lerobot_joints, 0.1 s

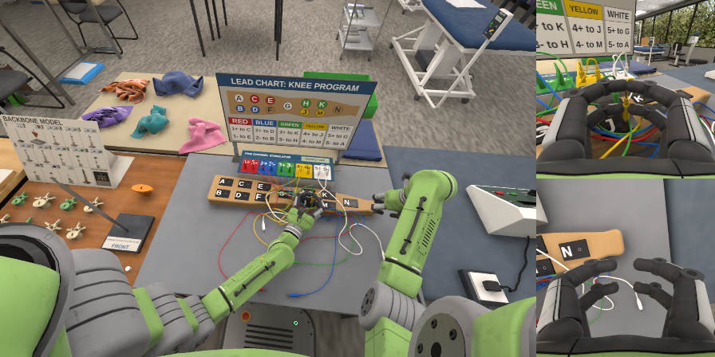R joints 24 -23 67 65 43 -117 116, 490 -364 870, 25 -5 -97, -18 -98 0, 19, tips 18 -18 131, 18 18 131, -18 18 130, -18 -18 131. L joints -43 1 -11 87 50 25 29, 526 -116 855, 90 -43 0, -43 -90 0, 0, tips 18 7 132, 18 -5 133, -18 -9 131, -18 11 131. Torso joints 709. Base. Camera 103 7 1545, 57 6 -82, 11 -99 0
{"right_j1.pos": 24.2, "right_j2.pos": -22.6, "right_j3.pos": 66.8, "right_j4.pos": 65.4, "right_j5.pos": 42.8, "right_j6.pos": -116.9, "right_j7.pos": 116.0, "right_grip.pos": 15, "right_thumb_x.pos": 18.4, "right_thumb_y.pos": -17.7, "right_thumb_z.pos": 130.6, "right_index_x.pos": 18.4, "right_index_y.pos": 17.6, "right_index_z.pos": 130.6, "right_middle_x.pos": -18.4, "right_middle_y.pos": 18.1, "right_middle_z.pos": 130.4, "right_ring_x.pos": -18.4, "right_ring_y.pos": -17.8, "right_ring_z.pos": 130.7, "left_j1.pos": -43.3, "left_j2.pos": 1.0, "left_j3.pos": -10.7, "left_j4.pos": 87.5, "left_j5.pos": 50.3, "left_j6.pos": 25.2, "left_j7.pos": 28.6, "left_grip.pos": 0, "left_thumb_x.pos": 18.2, "left_thumb_y.pos": 6.5, "left_thumb_z.pos": 132.3, "left_index_x.pos": 18.4, "left_index_y.pos": -5.1, "left_index_z.pos": 132.6, "left_middle_x.pos": -18.4, "left_middle_y.pos": -8.7, "left_middle_z.pos": 130.7, "left_ring_x.pos": -18.4, "left_ring_y.pos": 11.2, "left_ring_z.pos": 130.5, "t1.pos": 708.7, "forward.pos": 0.0, "left.pos": 0.0, "turn_left.pos": 0.0}

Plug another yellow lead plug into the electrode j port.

{"right_j1.pos": 24.1, "right_j2.pos": -22.3, "right_j3.pos": 66.7, "right_j4.pos": 65.2, "right_j5.pos": 42.7, "right_j6.pos": -116.9, "right_j7.pos": 116.0, "right_grip.pos": 15, "right_thumb_x.pos": 18.4, "right_thumb_y.pos": -18.1, "right_thumb_z.pos": 130.6, "right_index_x.pos": 18.4, "right_index_y.pos": 18.0, "right_index_z.pos": 130.5, "right_middle_x.pos": -18.4, "right_middle_y.pos": 18.4, "right_middle_z.pos": 130.8, "right_ring_x.pos": -18.4, "right_ring_y.pos": -18.2, "right_ring_z.pos": 130.2, "left_j1.pos": -43.3, "left_j2.pos": 1.6, "left_j3.pos": -11.3, "left_j4.pos": 85.6, "left_j5.pos": 46.9, "left_j6.pos": 26.3, "left_j7.pos": 31.9, "left_grip.pos": 0, "left_thumb_x.pos": 18.2, "left_thumb_y.pos": -9.5, "left_thumb_z.pos": 119.8, "left_index_x.pos": 18.4, "left_index_y.pos": 19.0, "left_index_z.pos": 113.5, "left_middle_x.pos": -18.4, "left_middle_y.pos": 11.8, "left_middle_z.pos": 115.7, "left_ring_x.pos": -18.4, "left_ring_y.pos": -9.9, "left_ring_z.pos": 116.5, "t1.pos": 708.4, "forward.pos": 0.0, "left.pos": 0.1, "turn_left.pos": 0.0}
